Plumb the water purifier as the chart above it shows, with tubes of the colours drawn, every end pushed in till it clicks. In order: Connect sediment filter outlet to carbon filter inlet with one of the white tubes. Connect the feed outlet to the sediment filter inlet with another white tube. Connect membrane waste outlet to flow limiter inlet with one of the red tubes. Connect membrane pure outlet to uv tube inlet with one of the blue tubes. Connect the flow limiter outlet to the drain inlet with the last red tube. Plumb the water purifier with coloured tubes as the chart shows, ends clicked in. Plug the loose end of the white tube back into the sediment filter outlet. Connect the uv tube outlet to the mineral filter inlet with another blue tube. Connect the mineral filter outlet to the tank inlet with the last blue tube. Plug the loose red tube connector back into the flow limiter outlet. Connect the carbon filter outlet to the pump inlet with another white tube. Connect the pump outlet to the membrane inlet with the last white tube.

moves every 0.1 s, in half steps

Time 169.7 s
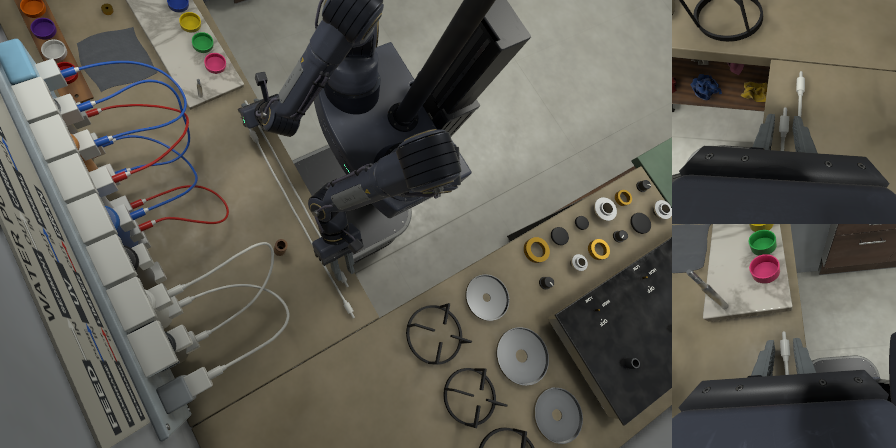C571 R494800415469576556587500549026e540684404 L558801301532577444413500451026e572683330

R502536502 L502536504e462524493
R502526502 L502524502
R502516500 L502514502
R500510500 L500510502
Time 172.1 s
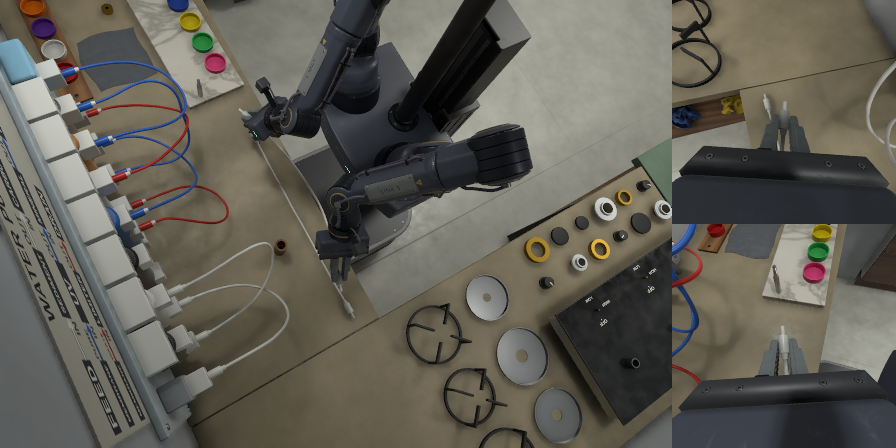C571 R493779393450577539563502578014e548676416 L549774293505578438401496487014e600675332

R502438406498460500500 L455412467500540506500
R502442406498462500500 L451418465500538506500
R500444404496462500500 L445418463500540504500
R496452404496462502500 L437424461500540504500
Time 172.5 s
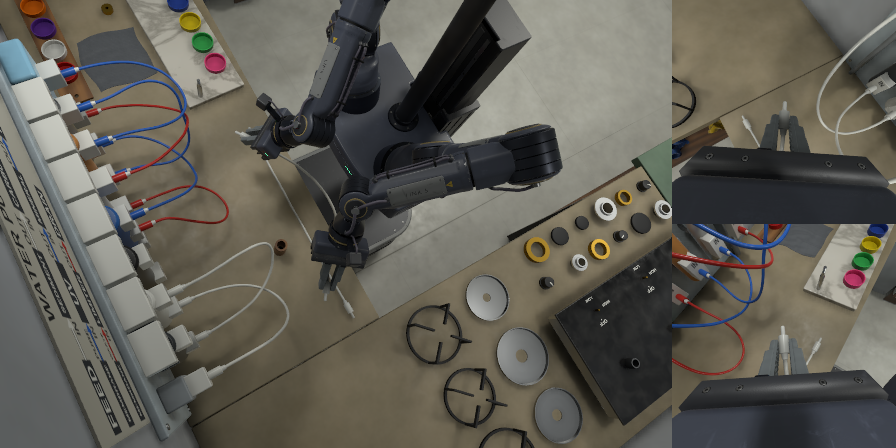C571 R493767374442578523540503592014e549675419 L539758286486579440401493514014e614675333

R494460404498462502500 L433430461500538504500
R486472400498462500500 L423436462500538506500
R478484400498464500500 L419446466502540506500
R470500401496462500500 L417456470500540504500
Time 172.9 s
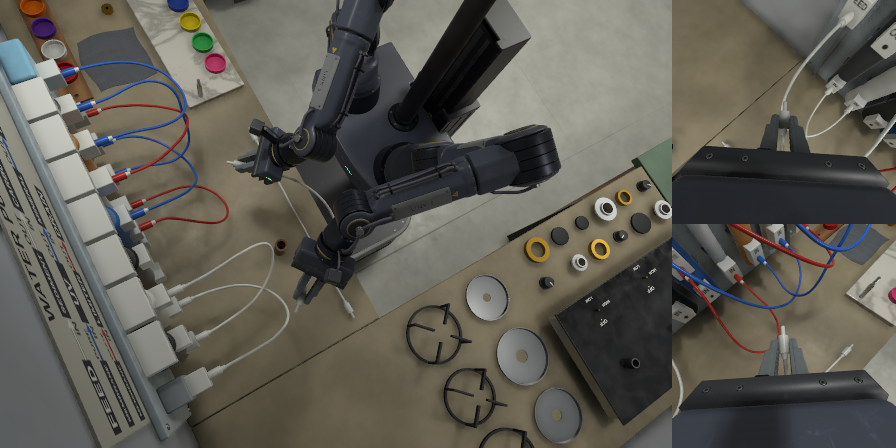C571 R490762353437578506515504599014e548677415 L523746278467579448409489540014e613675332

R468510405496462500500 L421466476500538504500
R466522413496462500500 L430476484500538504500
R466528419496462502500 L438482487500538506500
R466534423496462502500 L442490491500536506500
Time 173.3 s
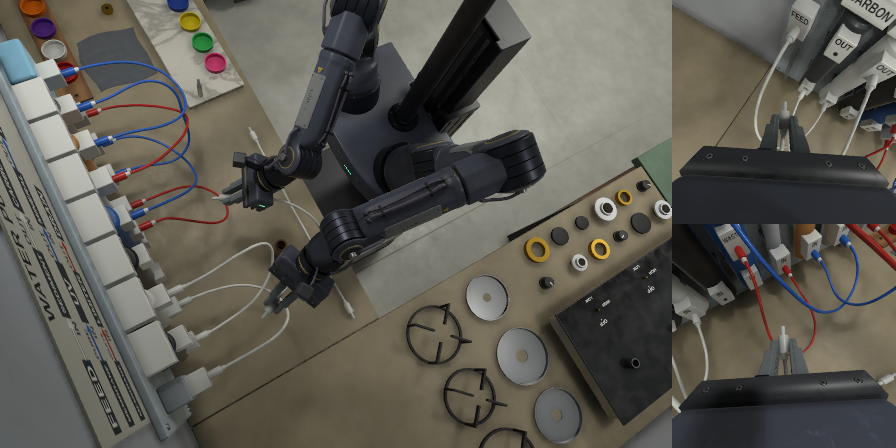C571 R483767334438577488488506599014e542682407 L509742273453578458423486562014e606675330

R464540423496462500500 L442492491500536504500
R458546419496462500500 L440496493500536504500
R456552415496464500500 L440496493500534504500
R458552417496468500500 L444500495500530504500
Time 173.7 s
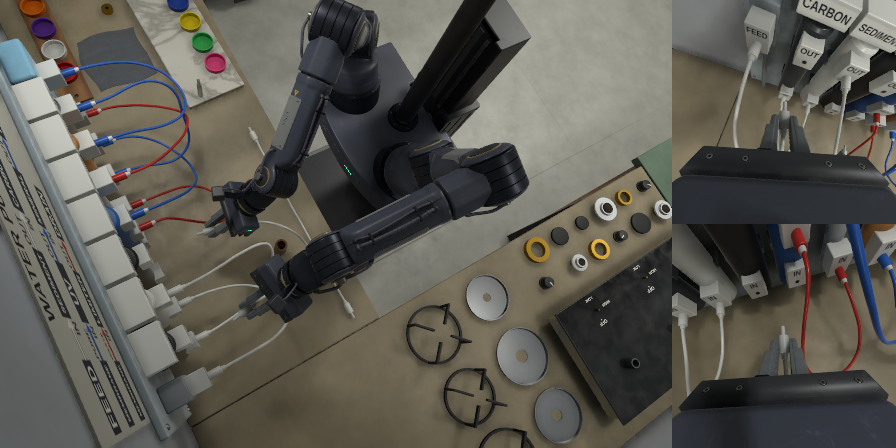C571 R475777317443577471464507593014e534690398 L496741271442576472440484579014e599678324

R462550423498472500500 L448500497502528504500
R471538443498478500500 L462500501500520504500
R481524464498486500500 L476498503500512502500
R492510486
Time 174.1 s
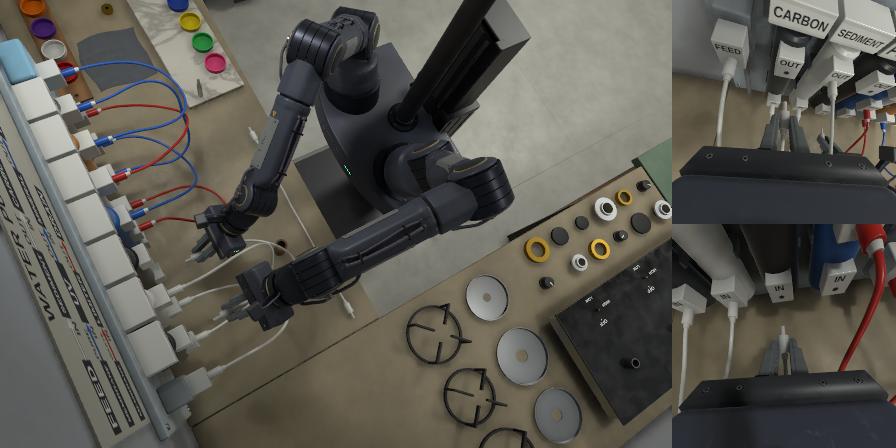C571 R469784306447577463451508587014e525700392 L489742271438576480451482585014e594681319

R498502498498498500500 L498498502500502500500
hold
hold
hold
hold
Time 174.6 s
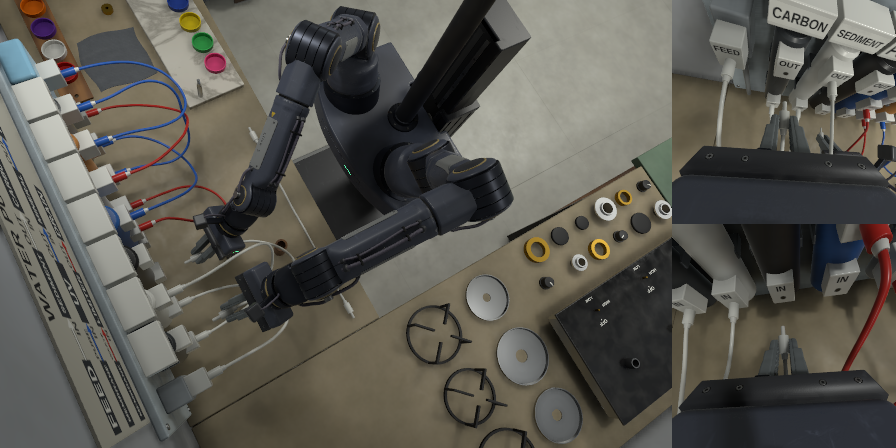C571 R469784306447576463451509587014e524700391 L489742270437575480451482586014e594681318

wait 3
R500498504 L500498506
hold
hold
L502496504
hold
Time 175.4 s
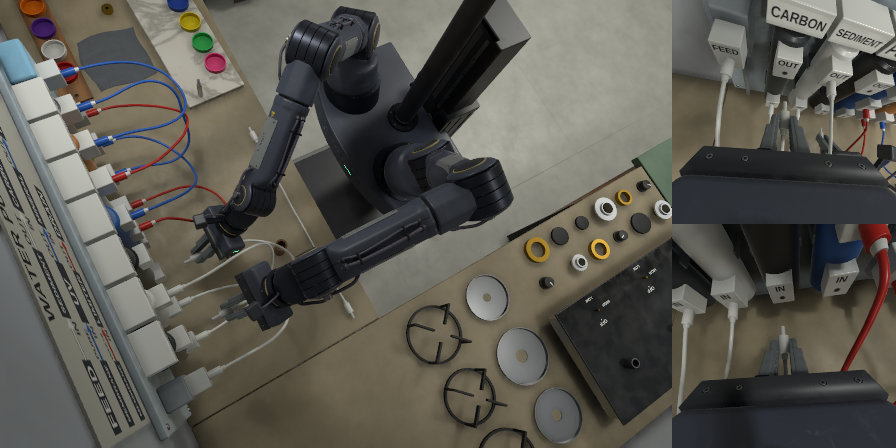C571 R469784306447576463451509587014e524700391 L489742271437575480451482586014e594681319

L500498504
R494496500 L494498498
R486496496 L486498492500502500500
R472496491 L476498485
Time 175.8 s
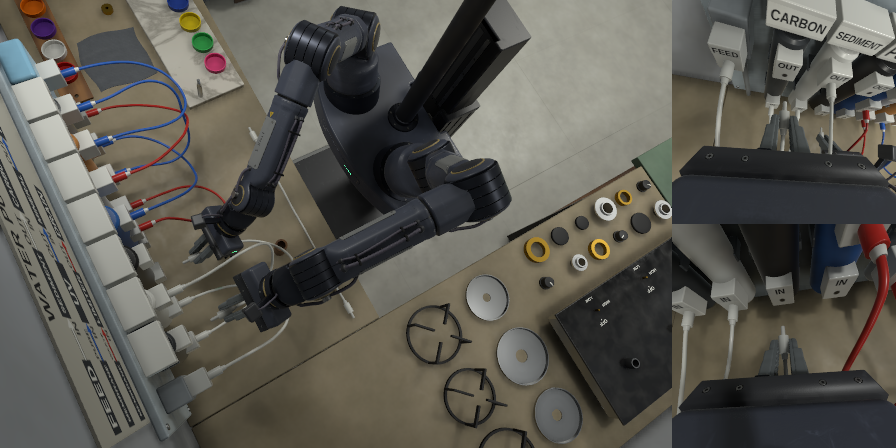C571 R467784305447577463451508587014e523701391 L487742270438576480452482586014e592682318

R464496485 L466498479500502498500
R458496485 L461498477500502498500
R462496485 L464498481
R470496485 L470496483
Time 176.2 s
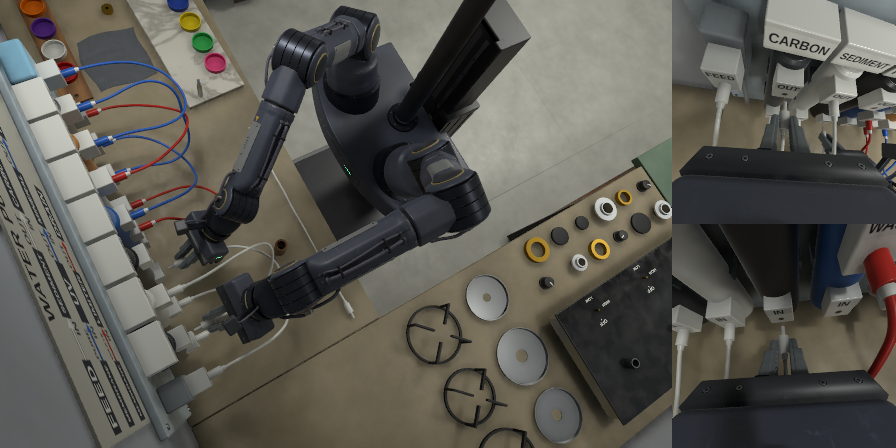C571 R459784302448577463451509587014e518706390 L480742265438576481453483586014e585686314

R474496489 L474496489500500502500
R476496489498500502500 L476496489498500504500
R474496491498500504500 L476496489
R468496487496500506500 L470496485496500506500
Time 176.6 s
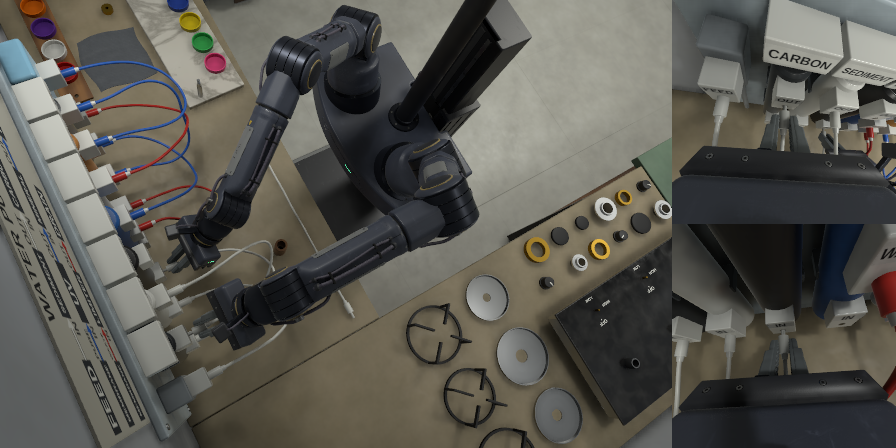C571 R456784300448577463451508587014e515711388 L476742263438576482453482586014e580689312

R468496485 L470496485496498506500
R466496485494500506500 L468496485494498508500
R466496483 L466496483
R466496485494498508500
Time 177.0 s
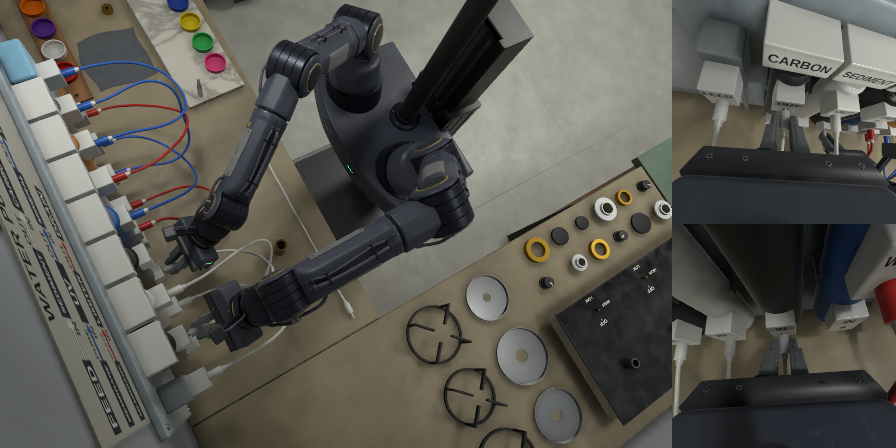C571 R455784299448577464451508587014e514713387 L476742262438577482453483587014e578691312

R466496485
hold
hold
hold
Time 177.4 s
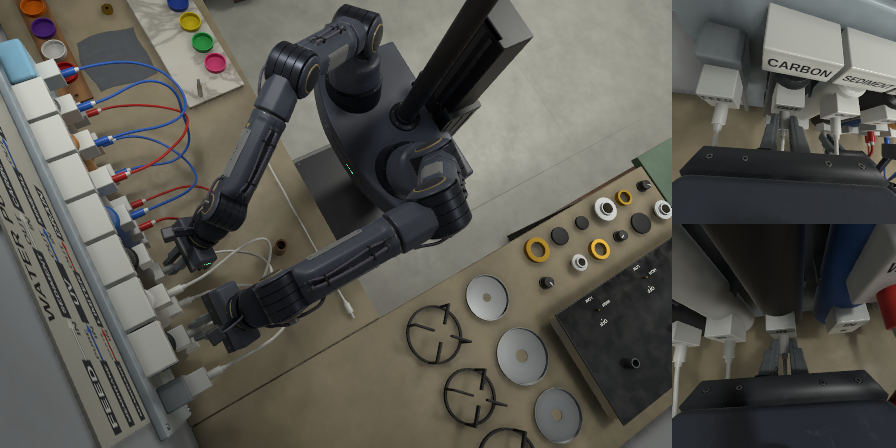C571 R454784299447577463451508587014e514714387 L475741262438576481453483587014e577691311

hold
R480496492494500504500 L480496492498498506500
R488496498496500502500 L488498498498500504500
R496496502498500502500 L498498504498500502500
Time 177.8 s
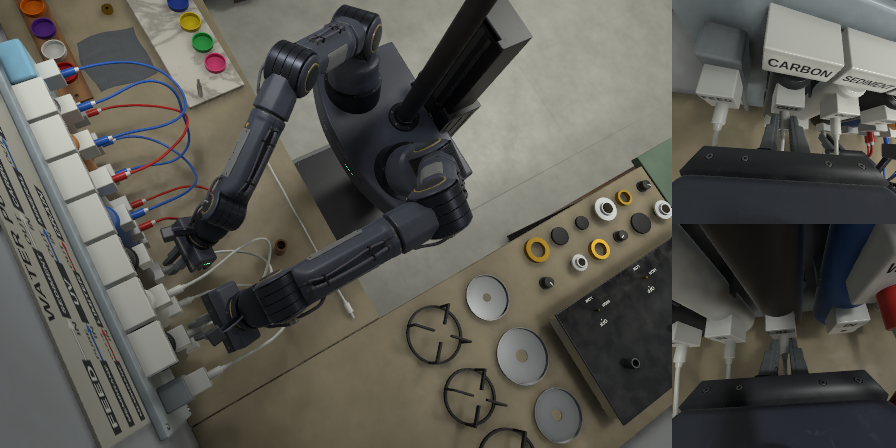C571 R454784299448577463451508587014e514713388 L475741262438576481453483586014e578691312

R504498508500500500500 L504498508500500502500
R504498508e496494508 L504498508
hold
hold
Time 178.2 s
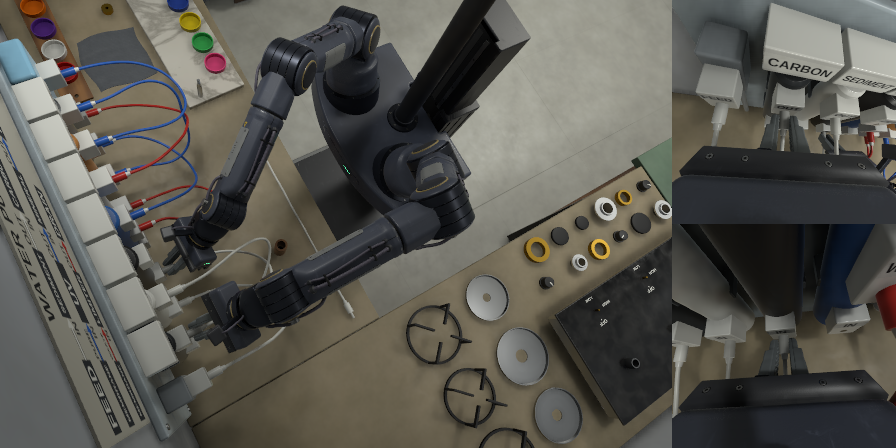C571 R454784299448577463450508586014e514711389 L475742262437576481453482586014e579689312

hold
R504498508500500500512 L504498508500502498512
hold
hold
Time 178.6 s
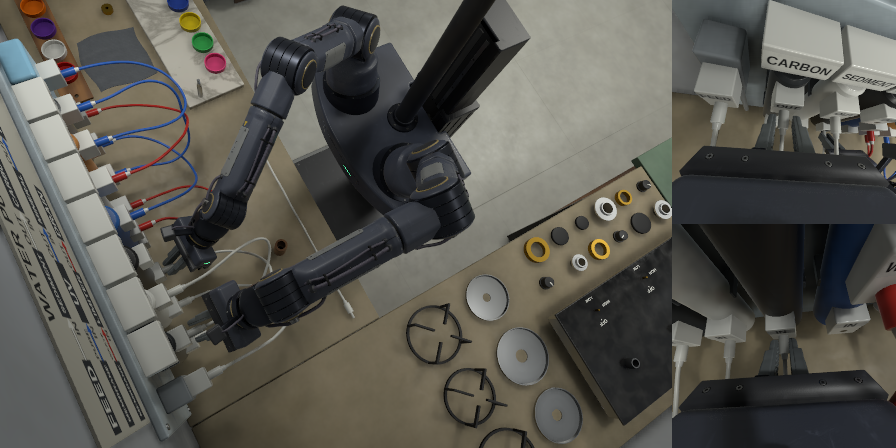C571 R454784299448576462450509586019e514711389 L475742262438576482453483587026e580689312

hold
hold
hold
hold
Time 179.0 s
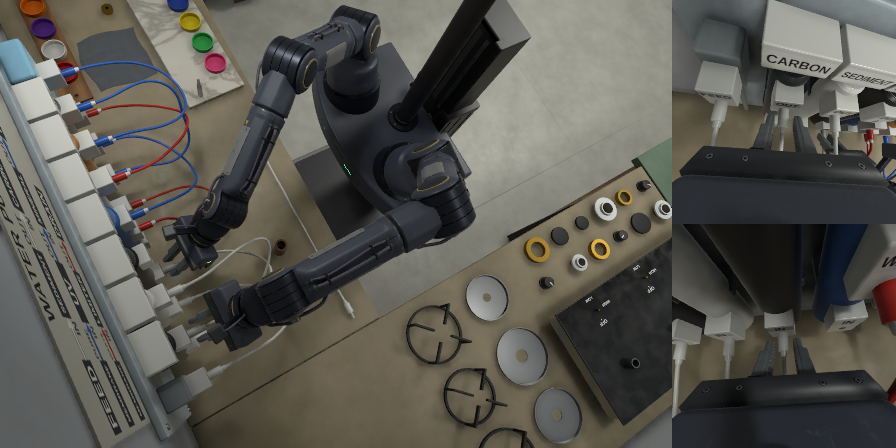C571 R455784299448577463450508586026e514711389 L475742262438576482453483587026e580689312

hold
hold
R512490510 L506490504
R524478519500502500500 L512480504500498500500
R539458533500504500500 L524468505500496500500
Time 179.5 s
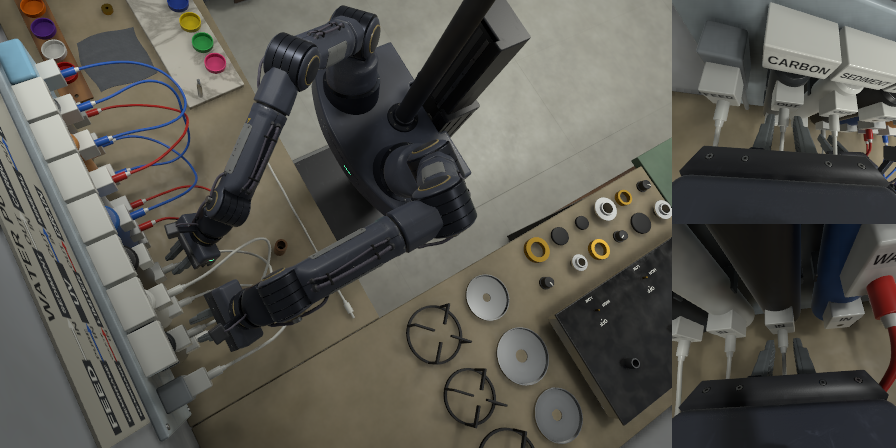C571 R457782301448577463451508587026e516708390 L476740262438576481453483586026e581688313

R545442545500508500500 L536462507500492500500
R543426557500514500500 L548460507500486498500
R537418563502520498500 L556464507498480498500
R536410567502524498500 L564468505498476496500
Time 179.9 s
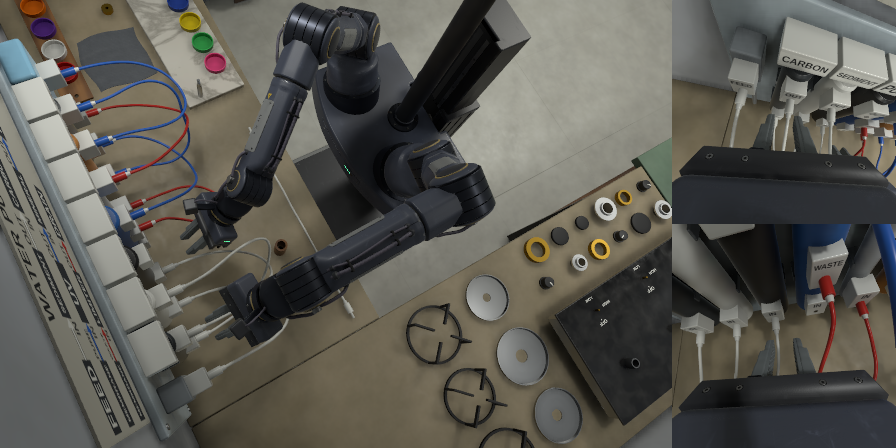C571 R465768311445577468459508591026e524694399 L485733263441577476445483582026e588683318

R534412569502528500500 L570472506498474496500
R534412571502532500500 L574476508500470496500
R534418573504534500500 L576478510498466496500
R534426575504536498500 L578484510498462496500
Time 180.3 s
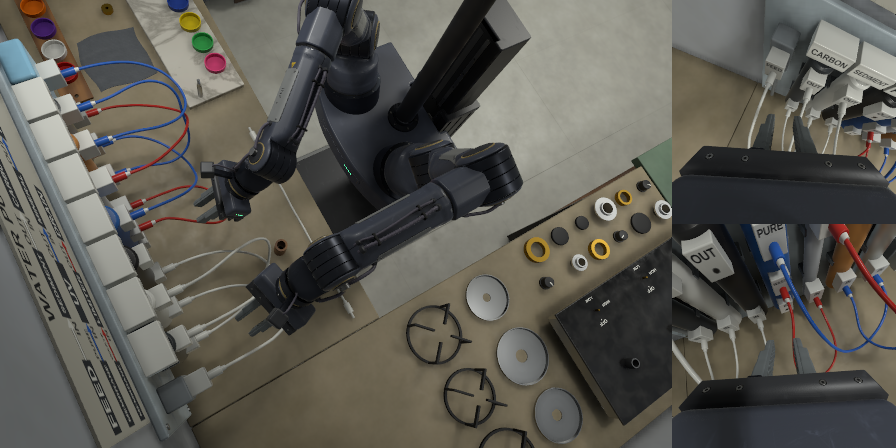C571 R472751325440577481478507597026e532684408 L500728264449578463429485569026e598678325

R534434579502538500500 L582490512498462496500
R536448587502540500500 L588502514500462494500
R538464593504540500500 L594512518500462494500
R538486595504540498500 L596528520498460494500
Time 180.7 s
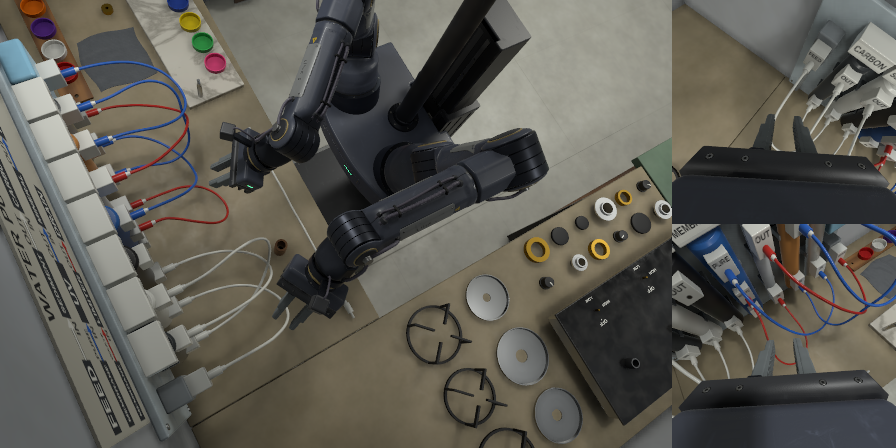C571 R479741341437578498505506600026e540678416 L517728266463579451413489548026e609675331

R536508595504538500500 L595542522498460496500
R530534591502538500500 L589558522498462496500
R526552585502538500500 L579568522500462496500
R522566582504540498500 L573578522500460494500
